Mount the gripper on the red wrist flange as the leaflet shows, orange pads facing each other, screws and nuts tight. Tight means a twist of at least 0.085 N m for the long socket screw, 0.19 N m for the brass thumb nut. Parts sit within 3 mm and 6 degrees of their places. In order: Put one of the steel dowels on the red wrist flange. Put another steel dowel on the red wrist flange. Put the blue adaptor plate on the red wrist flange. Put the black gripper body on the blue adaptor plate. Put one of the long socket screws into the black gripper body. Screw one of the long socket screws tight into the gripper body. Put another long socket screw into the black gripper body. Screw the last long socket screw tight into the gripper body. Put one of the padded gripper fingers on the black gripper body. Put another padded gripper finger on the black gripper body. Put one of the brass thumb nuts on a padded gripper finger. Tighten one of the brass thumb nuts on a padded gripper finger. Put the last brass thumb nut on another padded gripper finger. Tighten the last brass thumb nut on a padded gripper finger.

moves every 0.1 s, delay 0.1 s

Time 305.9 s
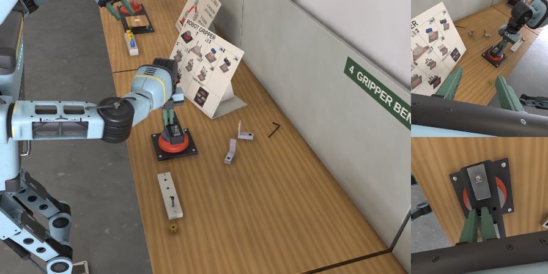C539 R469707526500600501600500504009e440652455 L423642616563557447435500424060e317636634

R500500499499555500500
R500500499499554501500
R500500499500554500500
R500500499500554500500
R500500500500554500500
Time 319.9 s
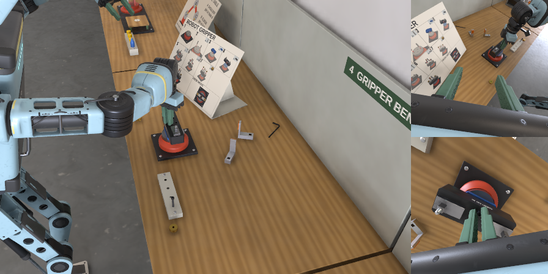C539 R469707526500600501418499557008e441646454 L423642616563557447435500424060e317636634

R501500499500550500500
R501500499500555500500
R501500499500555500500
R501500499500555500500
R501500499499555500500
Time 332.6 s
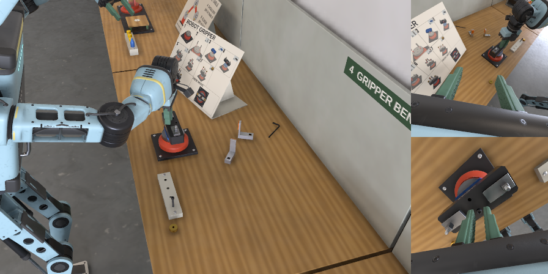C539 R469703526500600501486501401016e439653455 L423642616563557447435500424060e317636634

R500477500500487500500
R500478500500487501500
R500483500500489500500
R500488500500492500500
R500494500500496500500
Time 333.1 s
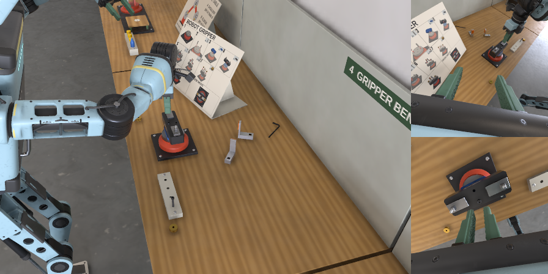C539 R468692526500600501509501400016e441648455 L423642616563557447435500424060e317636634

hold
R500500500
hold
R501500498500499500514
R502498487500496500500
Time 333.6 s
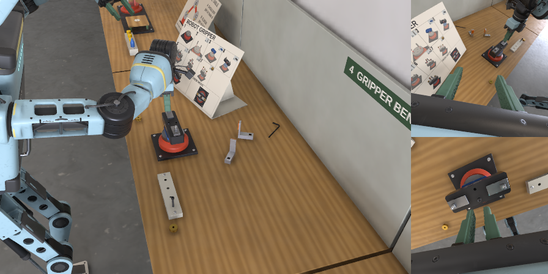C539 R469691526500600501511501401025e441647455 L423642616563557447435500424060e317636634

R503496473500492500500e505505474
R504496459500487500500
R505498450500484500500e508500450
R505502445500483501500e506495445
R505503444500483501500e502496446
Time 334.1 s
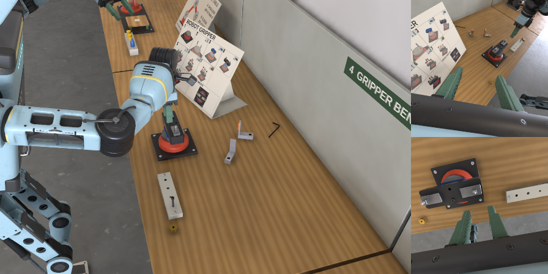C539 R471690506500600501532501405030e444648438 L423643616563557447435500424060e317636634

R506504446500483500500
R505508446499483500500
R505509446499483500500
R506511446500483501500
R506515448500483501500
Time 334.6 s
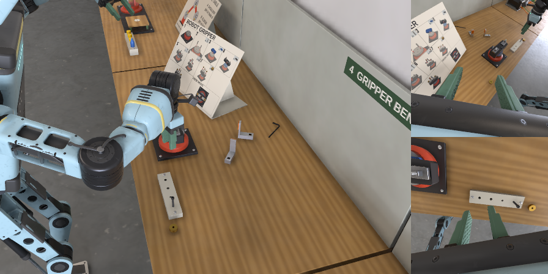C539 R473693476501600501561500421030e441648409 L423642616563557447435500424060e317636634

R505518449500483500500
R505522453500483500500
R504525459500485500500
R503524471499488500500
R502520483500491500500
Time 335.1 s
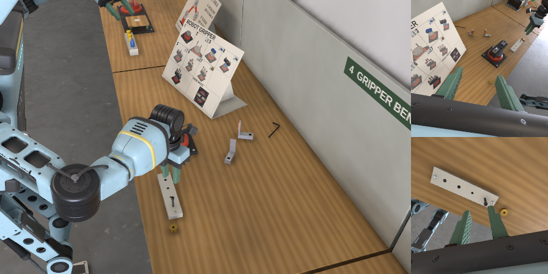C539 R476706450500600501583500445030e431650387 L423642616563557447435500424060e317636634

R501512493
R500504498500499500500
hold
hold
R501509500
R501517500
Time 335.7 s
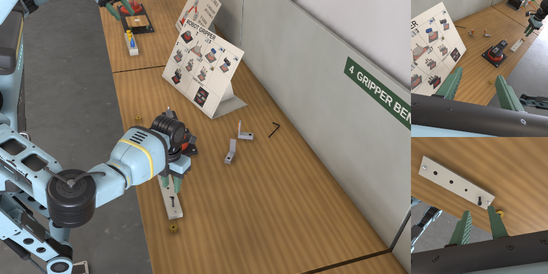C539 R476709448500600501585500448030e430651386 L423642616563557447435500424060e317636634

R500519500
R500516500
R500515501
R500513501
R500509500
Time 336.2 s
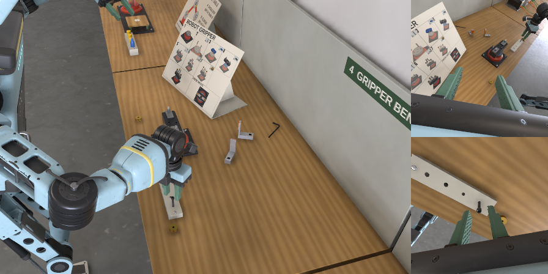C539 R477718448500600501585500448030e430655387 L423642616563557447435500424060e317636634

hold
hold
hold
R500499500500500500470
hold
hold
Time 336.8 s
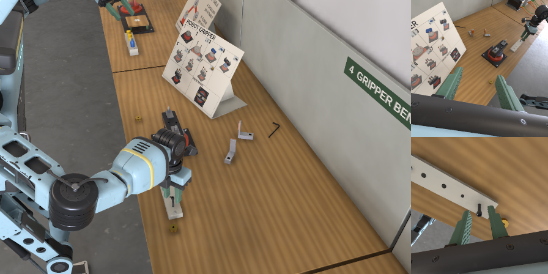C539 R477720448500600501585500448018e430656387 L423642616563557447435500424060e317636634

hold
hold
hold
R500496500
R500489500
R500482500
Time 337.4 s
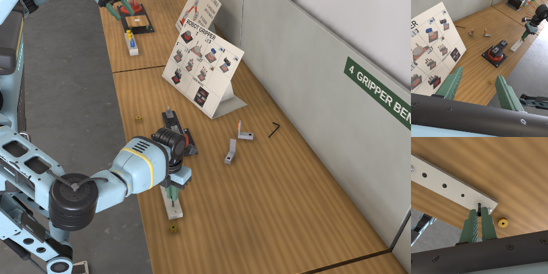C539 R477719448500600501585500448009e430656387 L423642616563557447435500424060e317636634

R500477500
R500476500
R500479500
R500486500
hold
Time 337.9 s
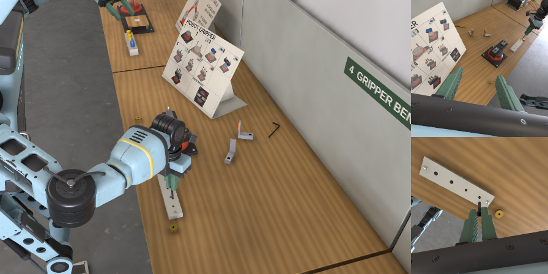C539 R477707448500600501585500448009e430651386 L423642616563557447435500424060e317636634

R500499500
hold
hold
R506493506500495499500
R512486512500490499500
R516482521500486500500
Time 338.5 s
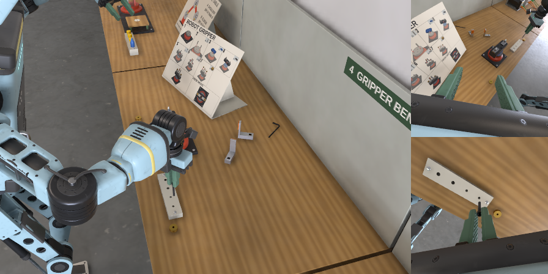C539 R478704449501600501588500452009e431650387 L423642616563557447435500424060e317636634

R518482529499483500500
R518483534499482500500
R516485537500482500500
R514487538501481499500
R512490539500481499500
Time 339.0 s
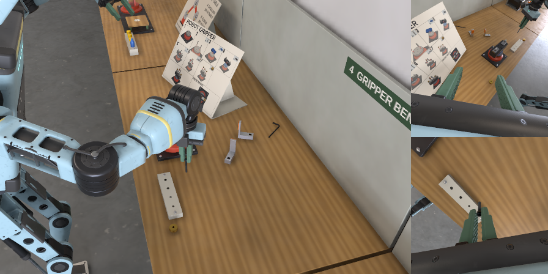C539 R487695467500600501599500483009e440647404 L423642616563557447435500424060e317636634

R510491541500481499500
R508493542500482500500
R506494542500482500500
R503495542501482499500
R500496542501481499500
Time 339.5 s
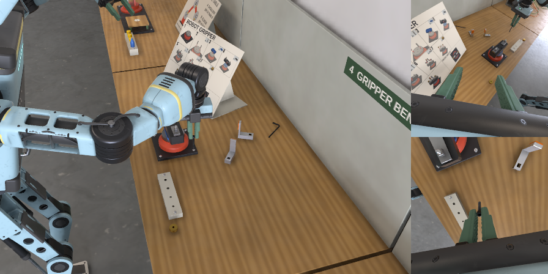C539 R492691492500600501597499523009e445643431 L423642616563557447435500424060e317636634

R498497542500481499500
R495499542500482500500
R490500541500482500500
R485500540500482499500
R481502537500482499500
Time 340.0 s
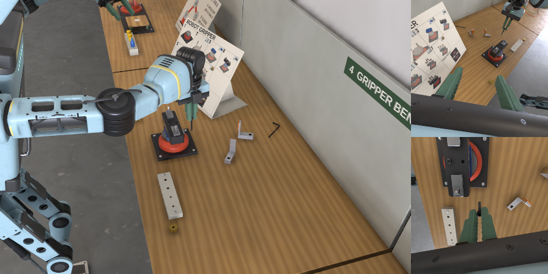C539 R489690513500600501585499553009e444640449 L423642616563557447435500424060e317636634

R477504532501482500500
R475504527501484500500
R477504519500487500500
R482503511500491500500
R490501505500495501500
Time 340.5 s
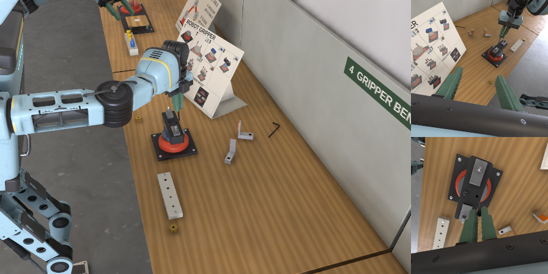C539 R477692527501600501566498575009e440641459 L423642616563557447435500424060e317636634

hold
hold
hold
R500503500
R500505500500501500500
R500506500
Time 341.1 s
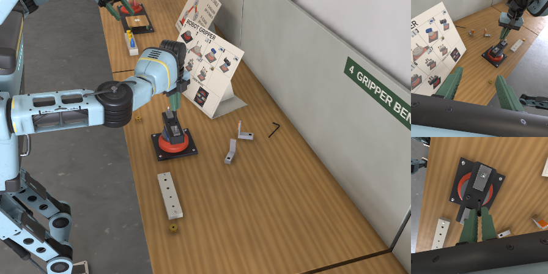C539 R475693528500600502564499577009e440641459 L423642616563557447435500424060e317636634

R501505500
R500505500
R500505500
R500504500
R500503500
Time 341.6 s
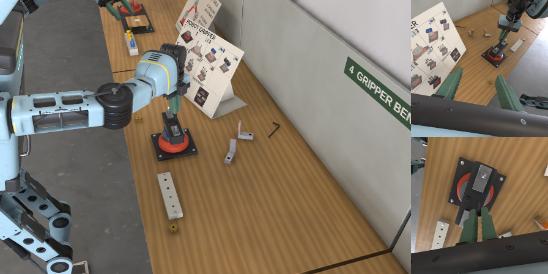C539 R476696528500600501565499576009e440643459 L423642616563557447435500424060e317636634

hold
R500501500
hold
hold
R500506500
R500513500
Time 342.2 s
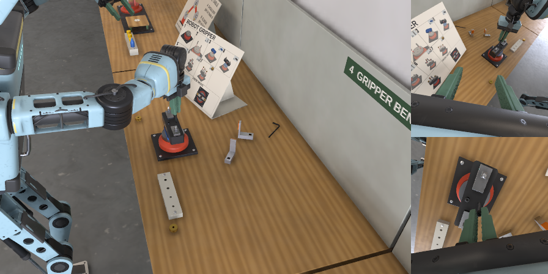C539 R475697528500600502565499576009e440643459 L423642616563557447435500424060e317636634

R500517500
R500516500
R500514500
R500511500
R500508500
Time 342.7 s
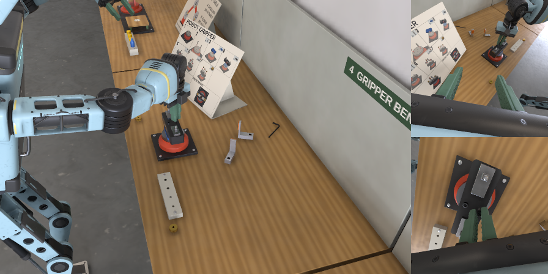C539 R475705528500600501565499576009e439647460 L423642616563557447435500424060e317636634

R500506500
R500503500
hold
hold
R500503500500521500500
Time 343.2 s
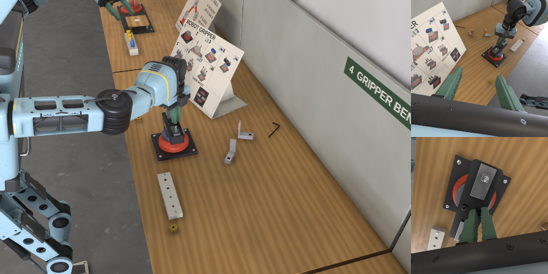C539 R475707528500600502565499576009e439648460 L423642616563557447435500424060e317636634

R500503500499543500500
R500503500499550500500
R500503500500551500500
R500503500500551500500
R500503500500551500500
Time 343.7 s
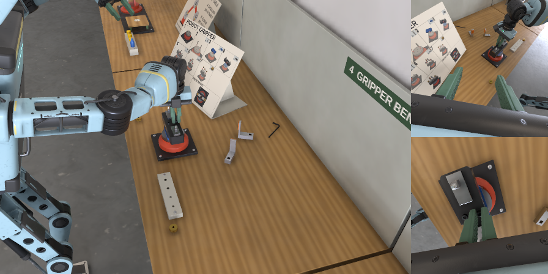C539 R475707528500600501600500507009e438649461 L423642616563557447435500424060e317636634

R500503500500551500500
R500503500500551500500
R500503500500551500500
R500503500500550500500
R500503500500550500500
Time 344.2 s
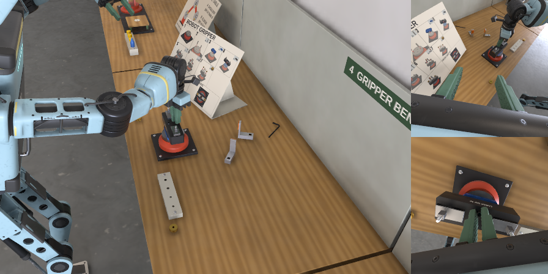C539 R475707528501600501563500422009e438650461 L423642616563557447435500424060e317636634

R500503500500551501500
R500503500500552501500
R500503500500552500500e497508502
R500502500500551500500
R500502500500551500500
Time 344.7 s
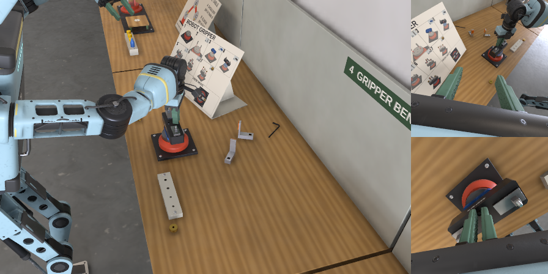C539 R475707528500600501472501404009e437653461 L423642616563557447435501424060e317636634

R500502500500552501500
R500502500500552501500
R500502500500551500500
R500502500500551500500
R500502501500551501500
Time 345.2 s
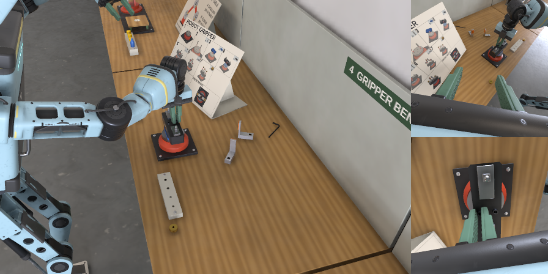C539 R475707528500600501405501469009e436655462 L423642616563557447435500424060e317636634

R500502501500548501500
R500502501500530500500
R500502500500510500500
hold
hold
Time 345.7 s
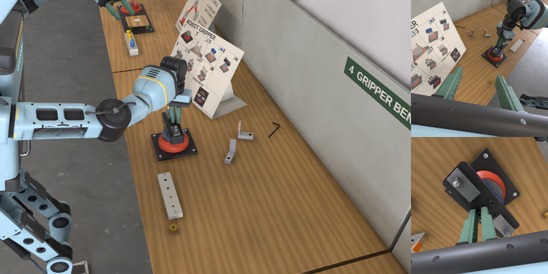C539 R475707528500600501403500523008e435657462 L423642616563557447435500424060e317636634

R500502501500500500510
R500502501500500500507
hold
hold
R500500499500488500500
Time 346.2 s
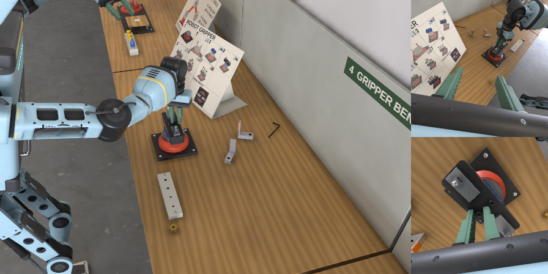C539 R475707528500600501403500523015e435657463 L423642616563557447435500424060e317636634

R500500499500466500500
R500500500500451500500
R500500501500447500500
R500500500500445500500
R500500499500445500500
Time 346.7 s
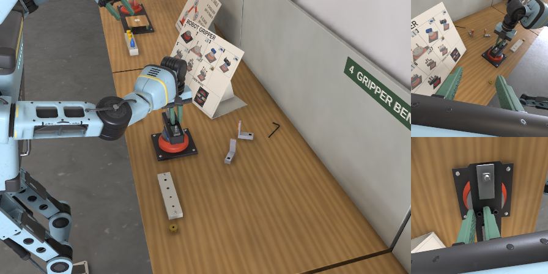C539 R475707528500600501413500451015e436655462 L423642616563557447435500424060e317636634

R500500500500445500500
R500500500500446500500e501499499
R500500500500446500500
R500501499500445500500
R501499500501446500500
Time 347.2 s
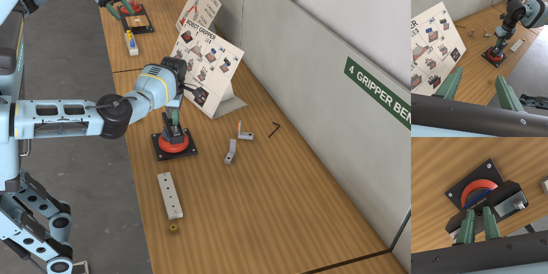C539 R475707528500600500510500401015e437652461 L423642616563557447435500424060e317636634

R500500500500446500500
R500500500500445500500
R500500500500446500500
R500500500500445500500
R500500500500445500500
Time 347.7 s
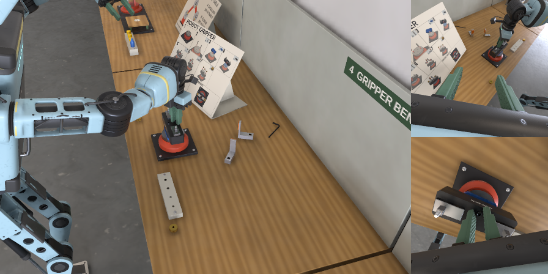C539 R475707528500600500586500449015e438650461 L423642616563557447435500424060e317636634

R500500500500445500500
R500500500500446500500
R500500500501446500500
R500500500500446500500
R500500500500446500500
